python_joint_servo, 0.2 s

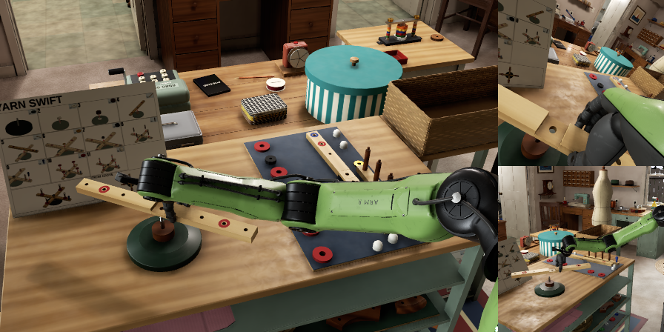R joints 32 50 66 -112 103, 418 -647 145, 5 -12 -99, -69 -72 5, 30, tips 15 25 124, 24 70 125, 6 70 125, -10 42 56. Torso joints 768. Base. Camera 577 242 947, -28 -75 -60, -94 34 1
arm.servo_j([0.560, 0.868, 1.146, -1.956, 1.798])
arm.gripper.move(0.030)
arm.move_thumb(0.015, 0.025, 0.124)
arm.move_index(0.024, 0.070, 0.125)
arm.move_middle(0.006, 0.070, 0.125)
arm.move_ring(-0.010, 0.042, 0.056)
torso.move(0.768)
base.move(0.000, 0.000, 0.000)

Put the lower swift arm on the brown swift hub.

arm.servo_j([0.653, 0.878, 1.014, -1.913, 1.796])
arm.gripper.move(0.015)
arm.move_thumb(0.019, 0.060, 0.110)
arm.move_index(0.022, 0.050, 0.119)
arm.move_middle(0.005, 0.050, 0.117)
arm.move_ring(-0.010, 0.042, 0.057)
